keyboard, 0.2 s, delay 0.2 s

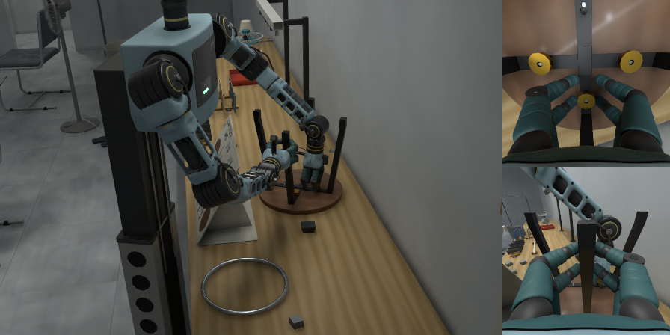R 69 775 1642, 36 0 93, 93 0 -36, 12, tips 19 -13 129, 19 15 130, -19 15 129, -19 -13 129. L 160 983 1765, -8 100 3, 39 0 92, 21, tips 18 20 130, 19 -18 130, -19 -20 130, -19 20 131. Base. Camera 1025, -2 46 89, 100 5 0

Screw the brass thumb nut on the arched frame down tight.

R> x12 L> r1 s1 q1 x8 ring 0 -1 0
